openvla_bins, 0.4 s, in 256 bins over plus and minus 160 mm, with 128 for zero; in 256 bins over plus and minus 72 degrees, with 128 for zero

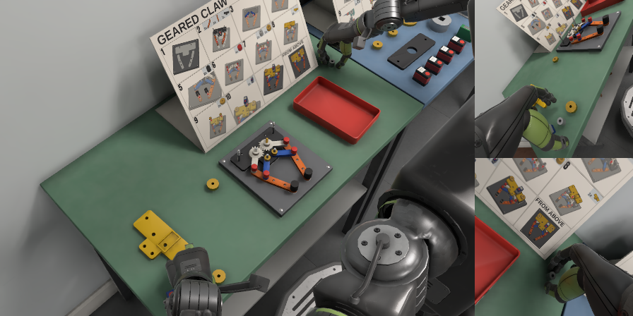R 260 -265 1280, 0 57 82, -81 -48 34, 24, tips 15 27 124, 24 66 126, 6 67 125, -10 40 66, -21 39 59. L -68 240 898, 1 57 82, 25 79 -56, 73, tips 15 -4 125, 24 -91 126, 6 -94 125, -10 -40 66, -21 -39 60. Base. Camera 915, 0 -57 -82

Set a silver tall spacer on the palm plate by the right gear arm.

128 128 128 128 128 128 50 128 130 128 128 124 128 128 125 128 128 128 128 128 128 128 128 128 128 128 128 128 102 128 118 128 128 141 128 128 141 128 128 128 128 128 128 128 128 128 128
